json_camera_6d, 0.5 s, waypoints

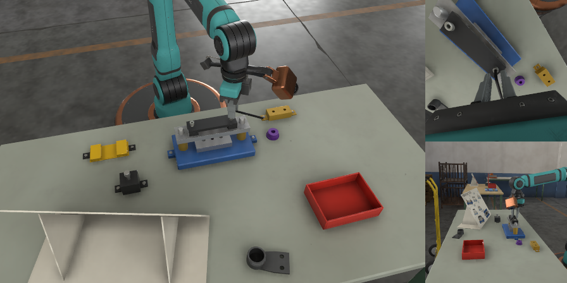R 59 -88 977, 2 68 74, 30 -71 64, 20. Base. Camera 810, -3 -67 -74
{"arm": {"position": [0.059, -0.088, 0.977], "rotation": [-0.953, -0.208, 0.222, 0.303, -0.706, 0.640], "gripper": 0.020}, "base": [0.000, 0.000, 0.000]}

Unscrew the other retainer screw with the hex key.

{"arm": {"position": [0.072, -0.095, 0.983], "rotation": [-0.953, -0.208, 0.222, 0.303, -0.708, 0.638], "gripper": 0.055}, "base": [0.000, 0.000, 0.000]}
